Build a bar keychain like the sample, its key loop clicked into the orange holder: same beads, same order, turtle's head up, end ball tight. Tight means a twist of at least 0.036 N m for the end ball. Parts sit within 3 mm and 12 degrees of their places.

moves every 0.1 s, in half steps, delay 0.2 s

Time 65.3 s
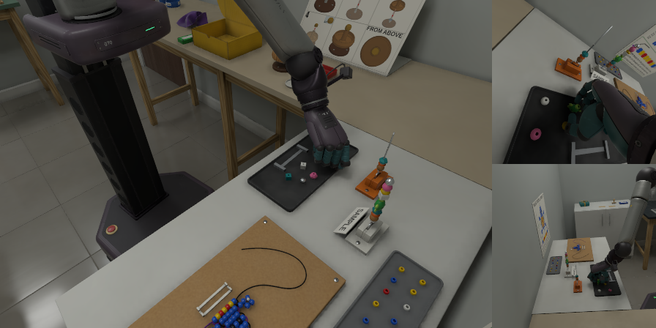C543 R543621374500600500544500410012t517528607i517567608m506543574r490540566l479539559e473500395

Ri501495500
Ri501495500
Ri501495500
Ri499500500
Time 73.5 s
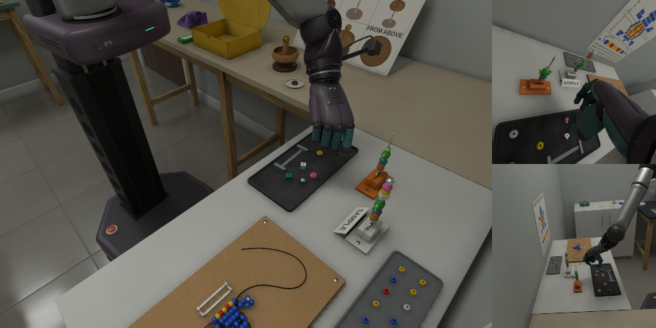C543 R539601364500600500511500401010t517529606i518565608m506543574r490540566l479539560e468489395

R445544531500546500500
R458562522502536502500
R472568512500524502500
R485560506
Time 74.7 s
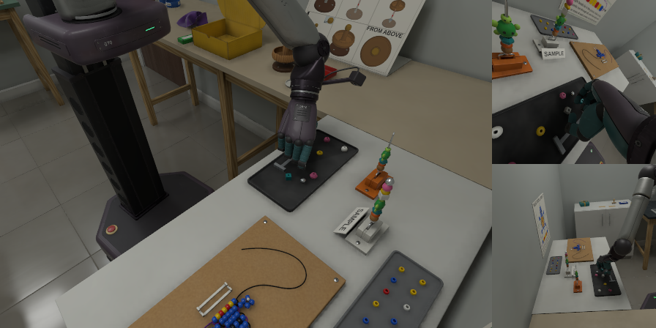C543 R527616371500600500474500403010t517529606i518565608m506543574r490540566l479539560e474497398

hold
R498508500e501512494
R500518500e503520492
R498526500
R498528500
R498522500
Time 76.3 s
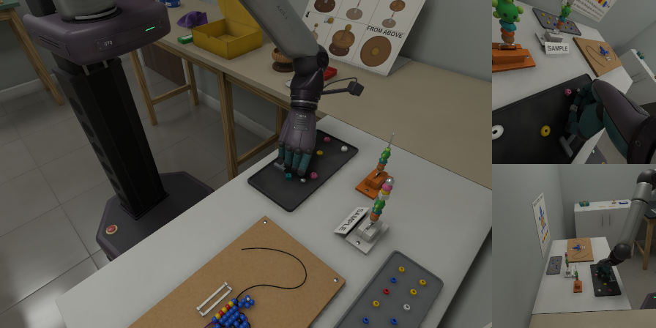C543 R528622371500600500474500403004t517533606i518561608m506543574r490540566l479539560e475502397

Rt501498500i499500500
Rt501500499i500499499r500500499l500500499
Rt501503498i501497498m500500497r500500497l500500497
R498492500t500504498i501496497
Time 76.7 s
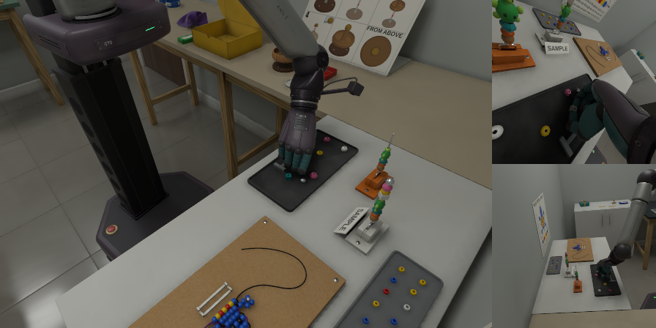C543 R528622371500600500474500403003t517533606i518558608m506543574r490540566l479539560e475502397

R498482500t500505499i501495498m500500497r500500497l501500497
R505460497500498500500t500504499i501494498m500500497r500500497l501501498
R515432492500494500500m500500497r500500497l501501498
R536408485500488500500t501505498m500500497r500500497l500500498
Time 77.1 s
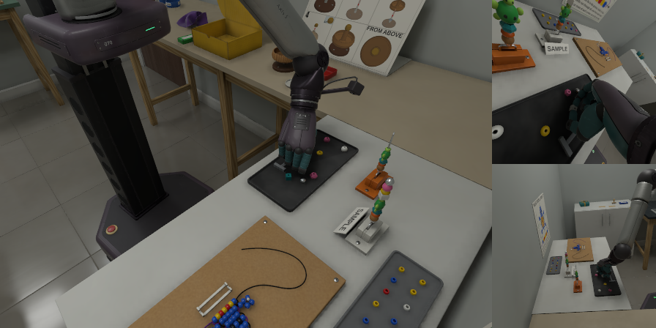C543 R528620371500600500475500403001t518534606i519557607m507543571r490540563l479539556e475501397

R558392476500484500500m500500497r500500497l500500498e480460497
R577386470500480500500e484470498
R586384466500476500500t500505498m500500497r500501498l500501498e488480496
R592386464500476500500e494492497
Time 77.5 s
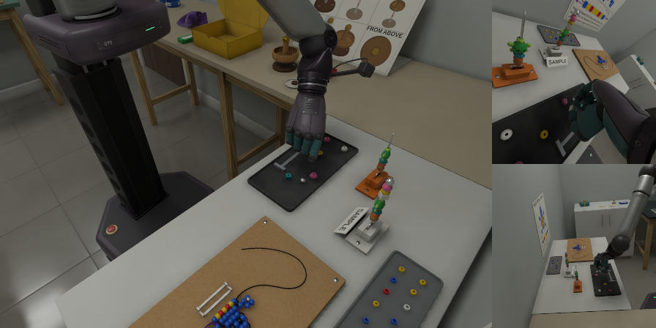C543 R532609369500600500479500402001t518534606i519557608m507543567r490540560l479540554e473495398

R594392463500474498500
R598410461500476498500m500501498r500501498l500501499
R599436459500476498500
R590464466500480500500
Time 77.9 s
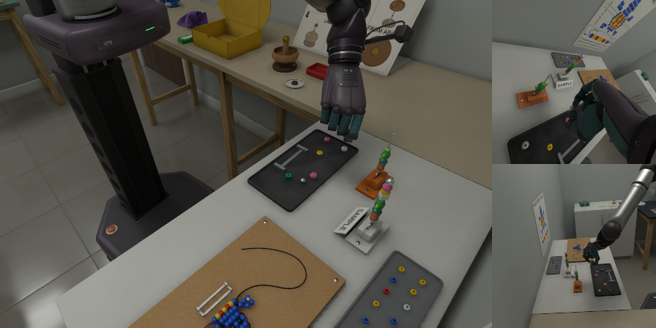C543 R547591363499600500492500400001t518534606i519557608m507543564r490540558l479541552e471493397

R568482473500486500500m500501500r499502499
R543494482
R521498491498496498500
R507498495
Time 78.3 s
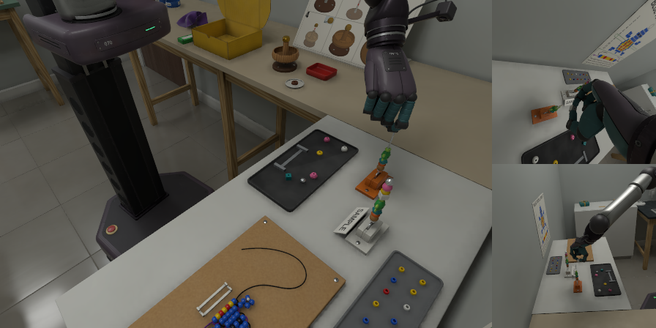C543 R561584357499600500503500400002t518534606i519557608m507545563r490542556l478542551e475501399

hold
hold
hold
hold
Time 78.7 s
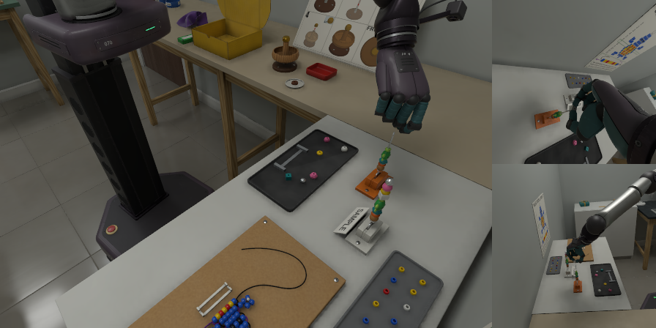C543 R564583356500600500505500400002t518534606i519557608m507545563r490543556l478542551e477504399

R496504499500510500500
R494508499500520500500
R496512499500522500500
R496512499500516500500
R496512499
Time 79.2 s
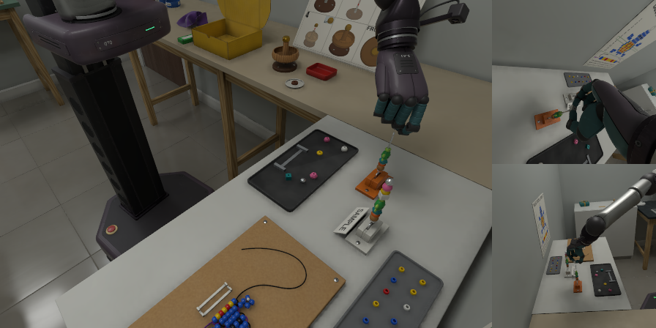C543 R564584356500600500499500400002t518534606i519557608m507545563r490543556l478542551e478505400

R496512499
R496512499
R496512499
R496508499
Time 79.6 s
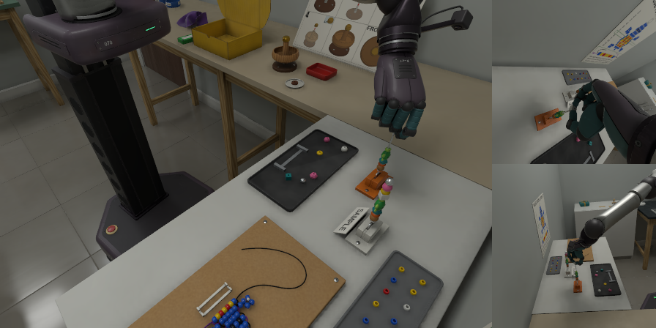C543 R564587356500600500494500400002t518534606i519557608m507545563r490543556l478542551e480510402

hold
hold
hold
R498508500
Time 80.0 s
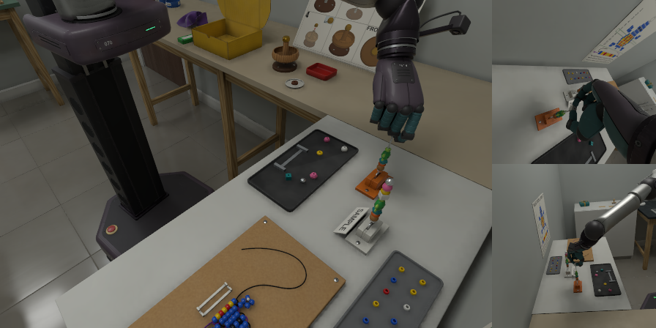C543 R564588356500600500494500400002t518534606i519557608m507545563r490543556l478542551e480510402

R498518500
R498530500
R496536499
R496534499
R496526499
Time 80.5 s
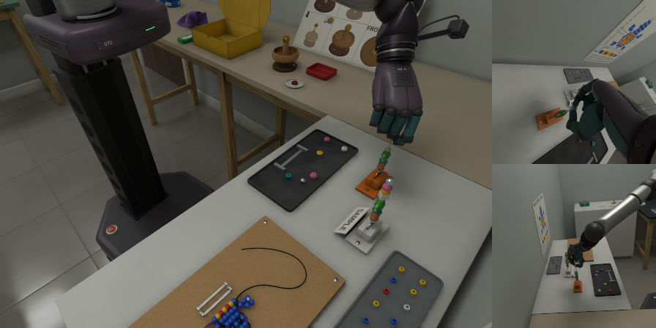C543 R564591356499600500494500400002t518534606i519557608m507545563r490543556l478542551e480513402

R496516499
hold
R496502499t502505498
hold
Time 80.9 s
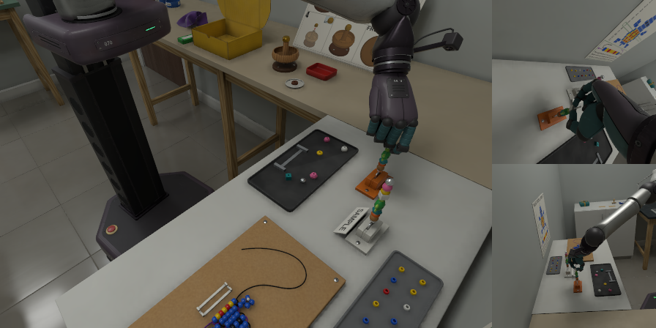C543 R564595356499600500494500400002t518534606i519557608m507545563r490543556l478542551e481515402

hold
Rt500503499i500497498
Rt499500500i500501500
Rt499498500i500502500
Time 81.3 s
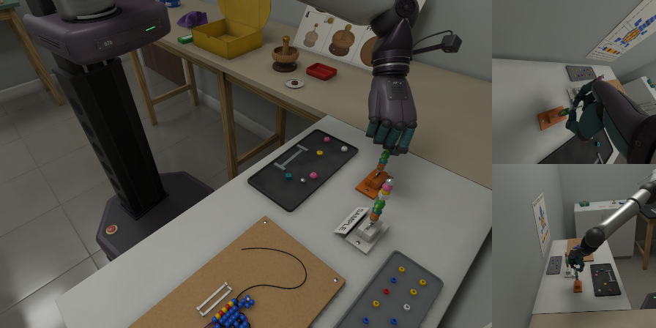C543 R564596356500600500494500400002t519534606i519557608m507545563r490543556l478542551e481515402

Rt500496500i500504500
Rt499492501i499509500m500499503r500499502l500499501
Rt499493501i499508500m500499507r501497503l501498505
Rt500498500m500498507r500498506l500499503
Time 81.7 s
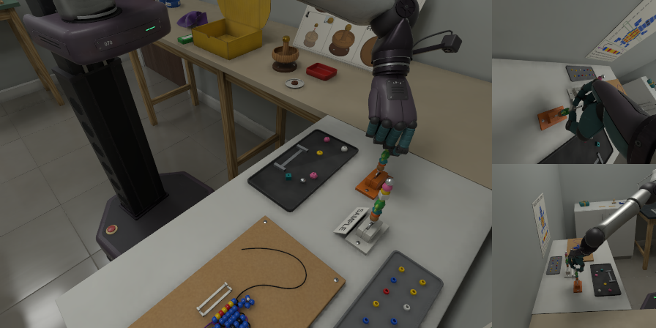C543 R564596356500600500494500400005t518532606i519559608m507545563r490543556l478542551e481515402

Rt500501499m500500506r500499504l501498503
Rt500502499m500500505l501498503
Rr500500502
R492496501r500500502l500500502
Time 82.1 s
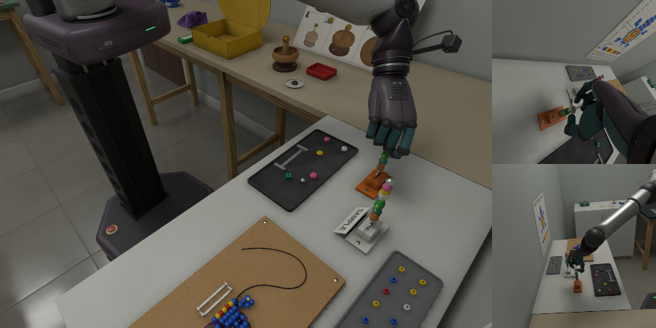C543 R564596356500600500494500400013t518527607i518567608m507543571r490540561l478540555e481515402

R486496500r500500502
R469498508500502498500r500500502l500500501e485466480
R446506523500504500500r500500502l500500502
R429518549500508498500r500500502
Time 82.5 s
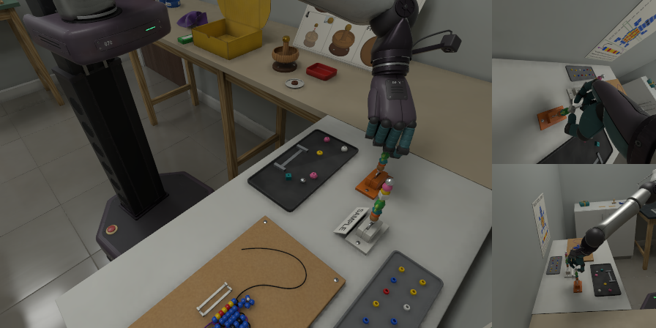C543 R564596356500600500494500400013t517528606i518567608m507544574r490540564l479539558e481514402

R417536575500512500500
R412550597500516500500
R412560609502518500500e499464520
R419564602502516500500e505482521
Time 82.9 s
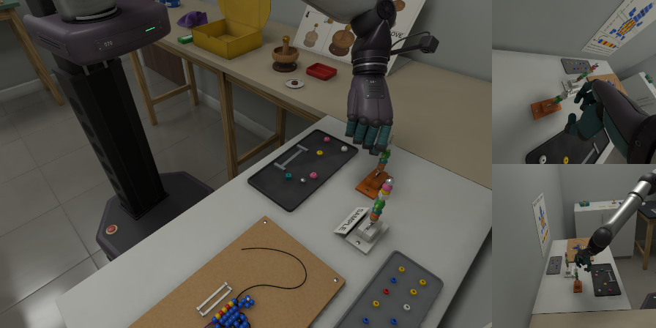C543 R555598362500600499491499400012t517528606i518567608m507544574r490540566l478539560e477504399

R431570585502514502500e510504518
R449566559500510502500
R469554536
R484536516
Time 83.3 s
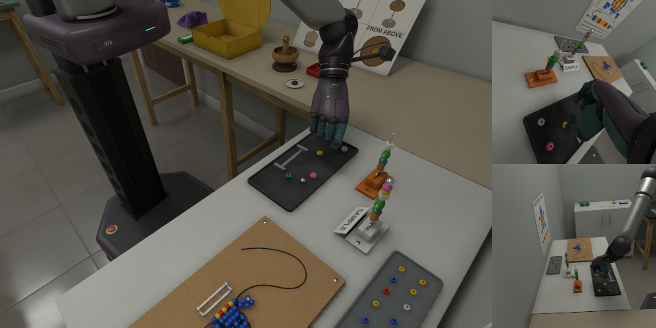C543 R543608378501600500482500402012t517528606i518567608m507544574r490540566l478539560e477499403

R493520507
hold
hold
hold
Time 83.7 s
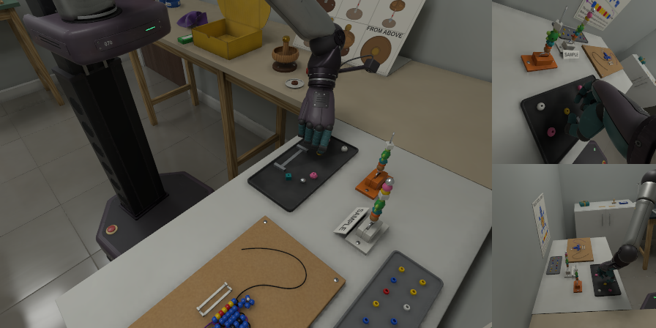C543 R539616382500600500479500402012t517528606i518567608m507544574r490540566l478539560e479503404

hold
R498510500
R498520500
R498526498
R498526498
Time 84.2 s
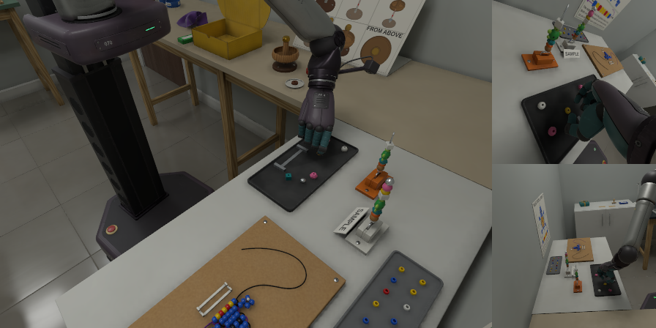C543 R539616382500600500479500402012t517528606i518567608m507544574r490540566l478539560e479503404

R498522498
R498516500
hold
hold
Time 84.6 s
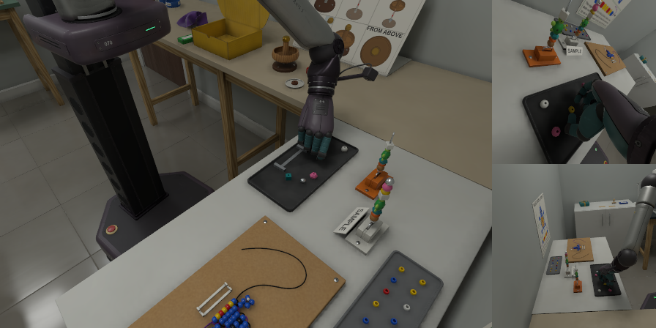C543 R540621382500600500479500402012t517528606i518567608m507544574r490540566l478539560e480506405

hold
hold
Rt500505500i500494500
hold
Ri500494500
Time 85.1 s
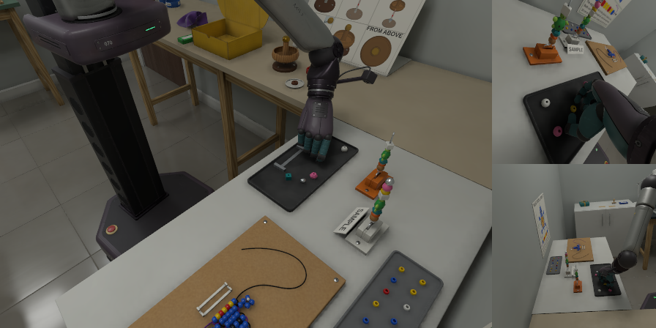C543 R540622382500600500479500402012t517528606i518567608m507544574r490540566l478539560e481507405

Ri500494500
Rt500501500i501494500
Rt500502500i501494499
Rt500499500i500499499
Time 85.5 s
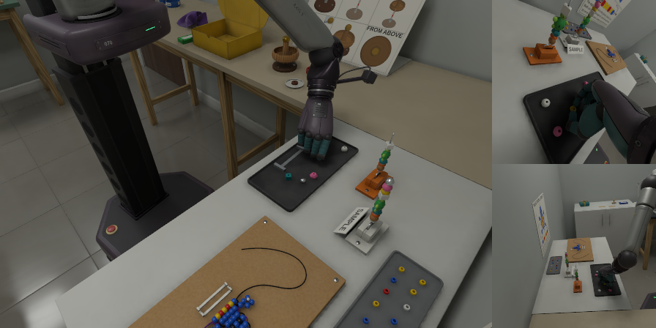C543 R540622382500600500479500402003t517533607i518558609m507544574r490540566l478539560e481507405

Rt501502498i501497498m500500499r500500499l501501499
Rt501505497i501495497m500500497r500500497l501500497
Rl501500497
R496494499t500506497i501494497m500500497r500500497l501500497
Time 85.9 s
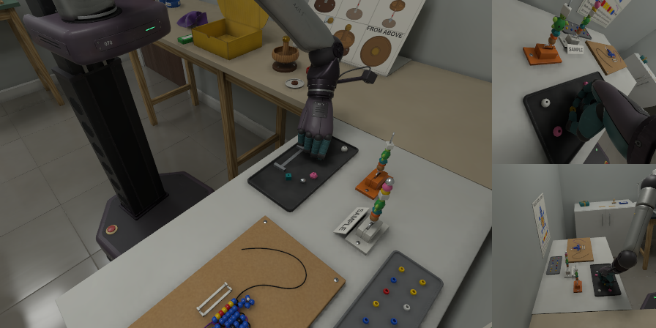C543 R540622382500600500479500402003t518532606i519557608m507544573r490540565l479539559e481507405

R496482499t500505497m500500497r500500497l501500497
R501460494500498500500m500500497r500500497
R510434487500496500500m500500497r500500497l500500498e482462487
R522412475500490500500
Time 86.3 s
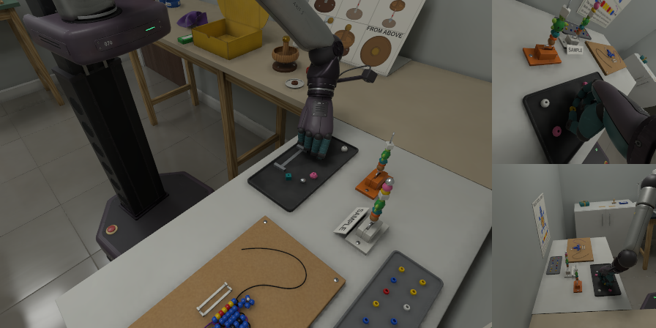C543 R540621382500600500479500402002t518533607i519557609m507544569r490540561l479539555e480507405

R538396457500482498500m500500497r500501497l500501498
R550388444500476498500
R557384437500472500500m500500497l500501498
R562386434500472500500
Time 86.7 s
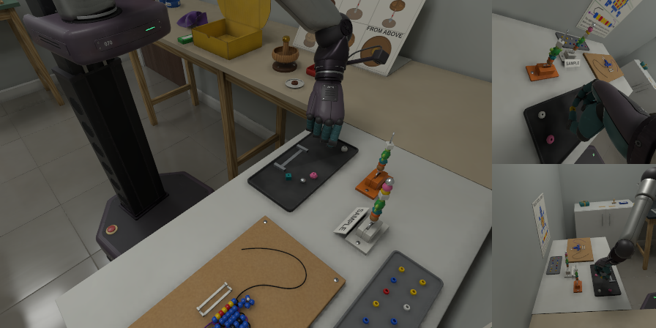C543 R544608378500600500485500401002t518533607i519557609m507544566r490540558l479540553e478500403

R564388430500472500500m500501498r499501499l500501499e481486477
R567406429500472500500e489506476
R567432427500474500500e501532478
R560460432500478498500r500502499l500501500
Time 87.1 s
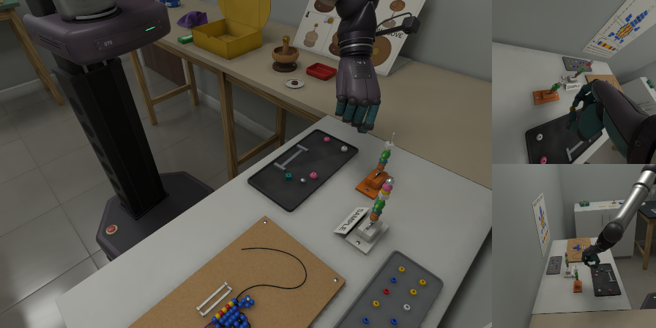C543 R555588366499600500502500400003t518533607i519557609m507545563r490541557l478541551e473495399

R548482446500484498500
R531492464498488498500
hold
hold
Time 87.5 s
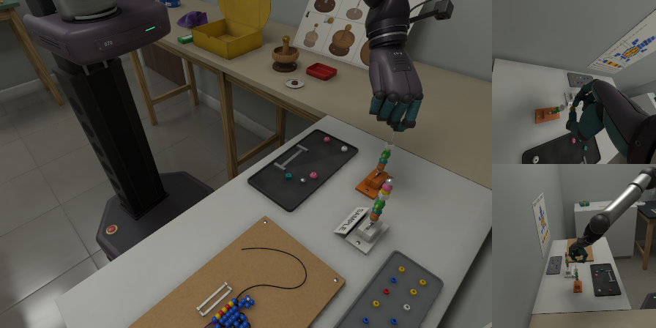C543 R564584357499600500513500401003t518533607i519557609m507545563r490543556l478542551e475501397

hold
hold
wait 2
R496502499
R496508497
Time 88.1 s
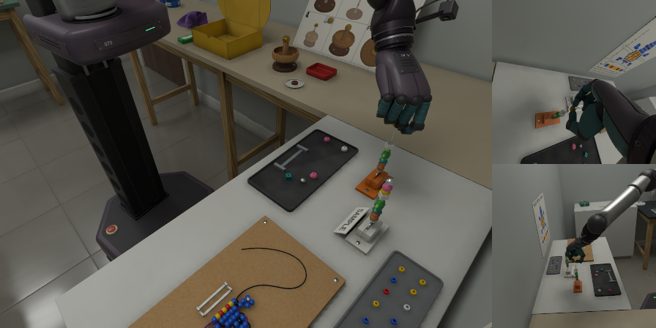C543 R565584356500600500514500401003t518533607i519557609m507545563r490543556l478542551e475502397

R496512497
R498514498
R498512500
R498512500
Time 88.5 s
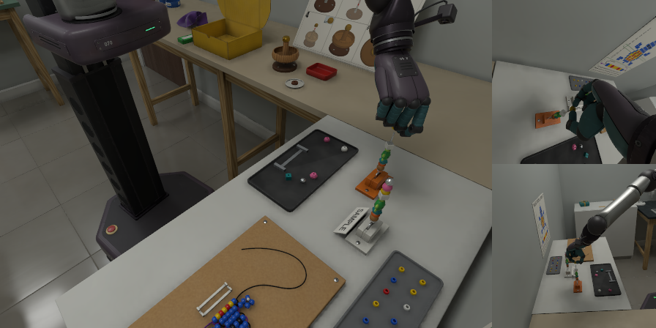C543 R564585356500600500514500401003t518533607i519557609m507545563r490543556l478542551e475502397

R496512501
R496512499
hold
R496506499
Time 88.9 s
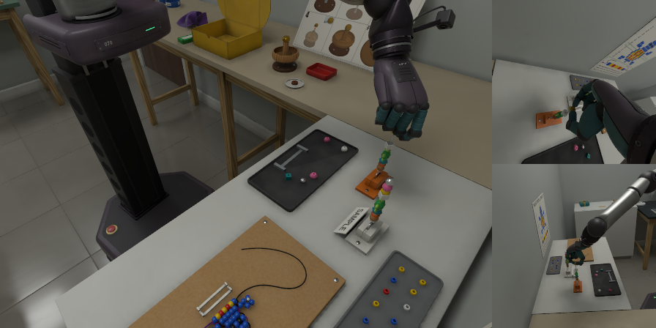C543 R565587356500600499514499401003t518533607i519557609m507545563r490543556l478542551e476504397

hold
hold
hold
hold
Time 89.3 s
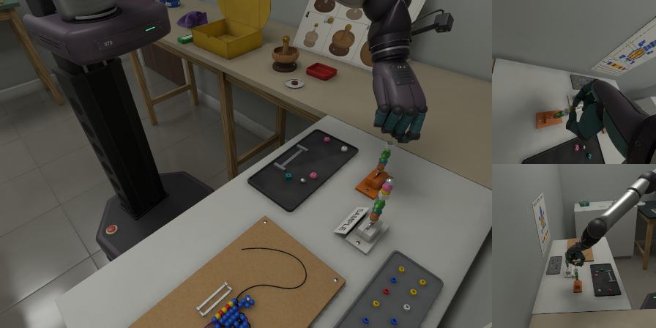C543 R565589356500600499514499401003t518533607i519557609m507545563r490543556l478542551e476504397

R498508500
R498518500
R498524500
R498524500
R496516499
hold
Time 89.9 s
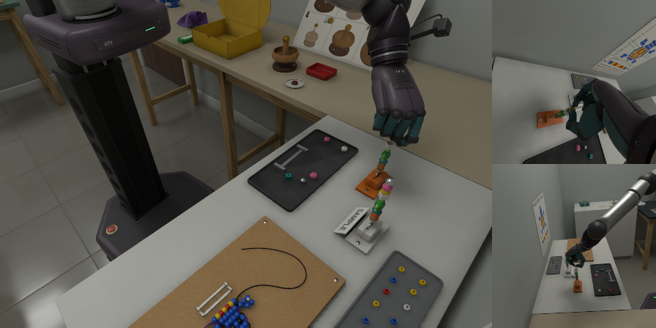C543 R565591356500600500514500401003t518533607i519557609m507545563r490543556l478542551e476506397

hold
hold
hold
Rt500503498i500497498
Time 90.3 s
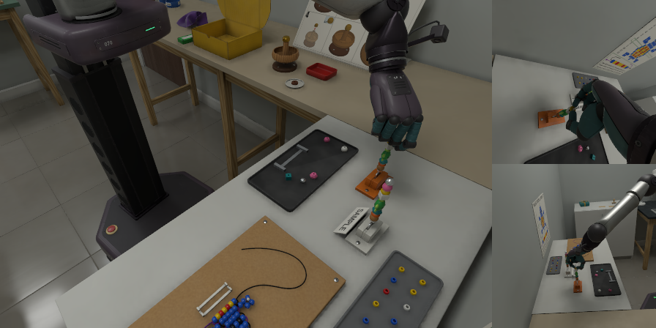C543 R565593356500600499514499401003t518533607i519557609m507545563r490543556l478542551e477507397

Rt500501500i500499500
Rt500498500i500502500
Rt500495500i500505500
Rt500492501i499510500m500499503r500499502l500499501
Rt500496500i499507500m500499506r500497503l501498505
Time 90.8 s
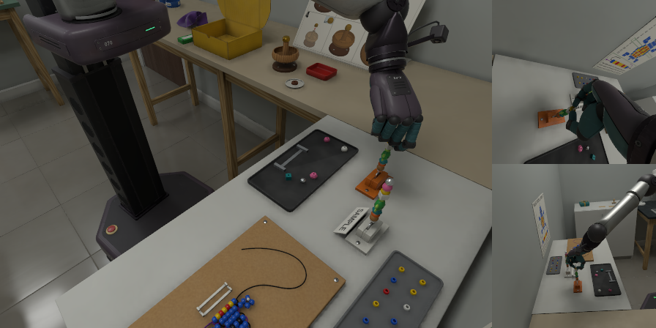C543 R565593356500600499514499401004t518532607i519558609m507545563r490543556l478542551e477507397

Ri499504499r500498506l500499503
Rm500500506r500499503l501498503
Rm500500506r500500502l501498503
Rr500500502
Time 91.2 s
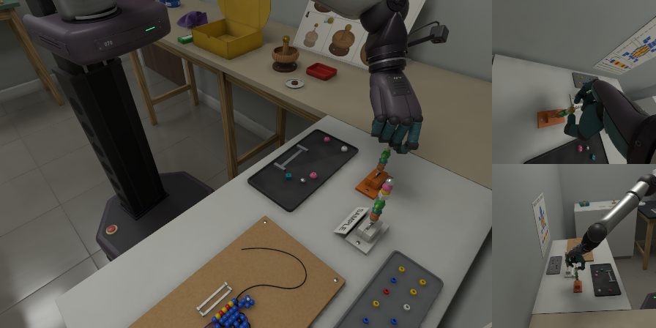C543 R565593356500600499514500401013t518527607i518566608m507544568r490540561l478540555e477507397

R494496499l500500502
R486496498r500500502l500500502
R471498506500502500500r500500502
R453504520500504500500r500500502l500500501
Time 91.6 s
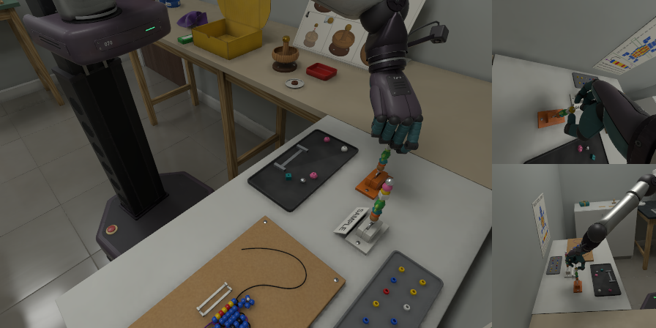C543 R564593356500600500514500401013t518527607i517567608m507544574r490540563l479538558e477507397

R445516547500508500500r500500502l500501501e484456500
R444532579502510500500e496464514
R449544604502514500500e506476527
R453550621500516500500e516486541
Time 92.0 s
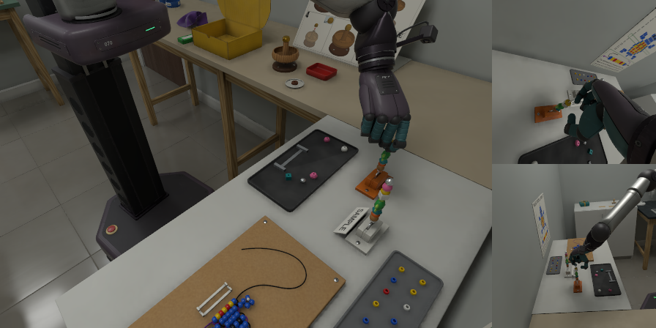C543 R559594358500600499513499401013t518527607i517567608m507544574r490540565l478539559e474501397

R454554627500516500500
R452554627500516500500
R456558615500514500500
R464564596500512500500
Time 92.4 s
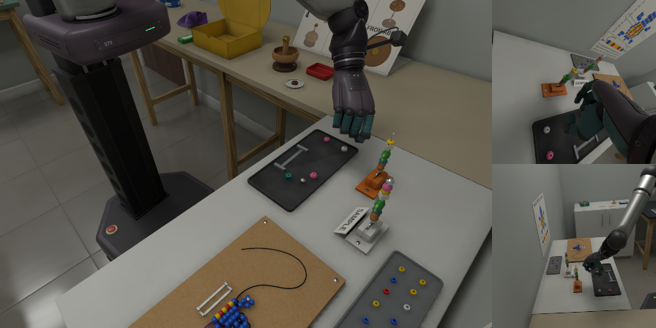C543 R552602376500600500505500400013t518527607i517567608m507544574r490540566l478539560e476498402

R474562567
R485552538500506502500
R492534517
R495518505
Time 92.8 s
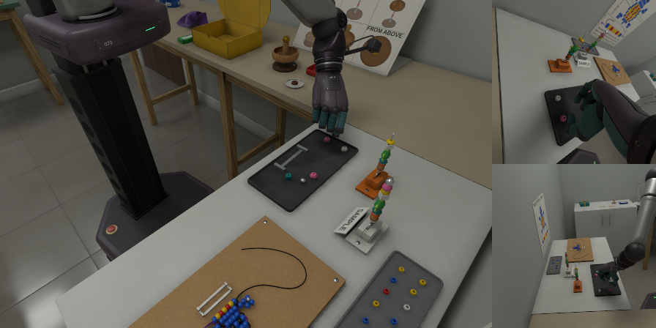C543 R546612393500600500498500400013t518527607i517567608m507544574r490540566l478539560e481501410

hold
hold
hold
hold
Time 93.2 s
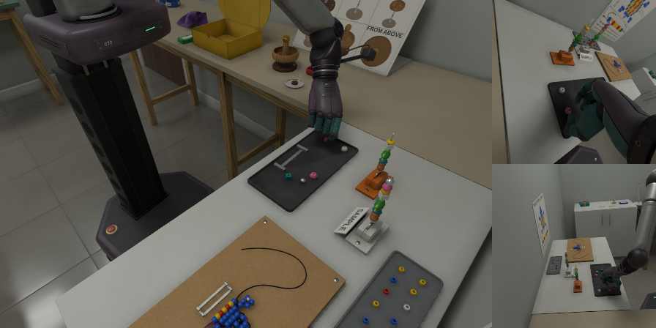C543 R546616394500600499496499400013t518527607i517567608m507544574r490540566l478539560e482503411

R498508500
R498518500e503520494
R498526500
R498528500
R498522500
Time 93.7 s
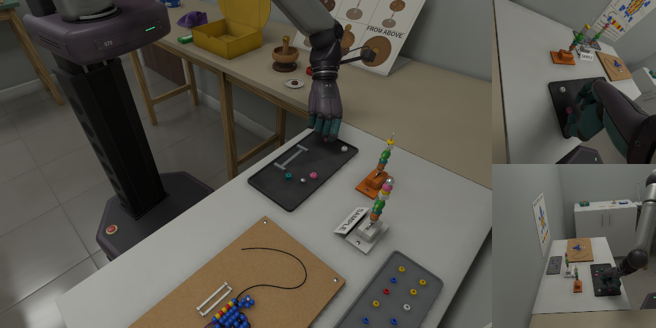C543 R546617394500600500496500400013t518527607i517567608m507544574r490540566l478539560e482504411

R498516502
hold
hold
hold
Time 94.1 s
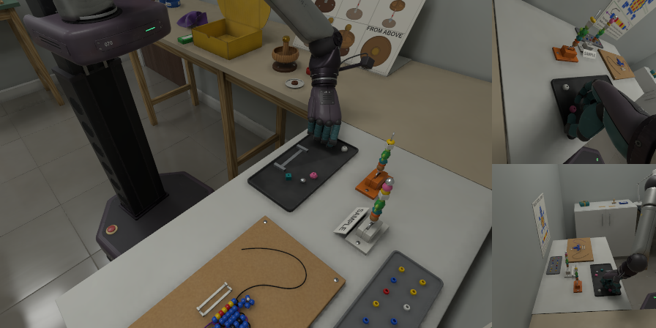C543 R546621394499600500496499400013t518527607i517567608m507544574r490540566l478539560e483507410

hold
Rt500505500i501495500
hold
Ri501495500
Ri500495500
